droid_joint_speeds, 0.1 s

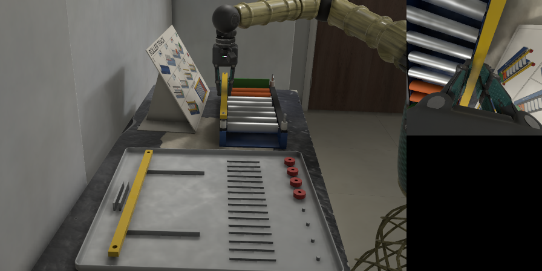R joints 119 72 65 115 -81 -89 -46, 630 -425 869, -1 0 -100, 100 -7 -1, 20. Torso joints 478. Base. Camera 720 989 1335, -1 -91 -41, -100 1 1

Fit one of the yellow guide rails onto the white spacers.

[-0.01, 0.01, -0.01, -0.01, -0.01, 0.01, -0.02, 1.00, 0.000, 0.000, 0.000, 0.00]
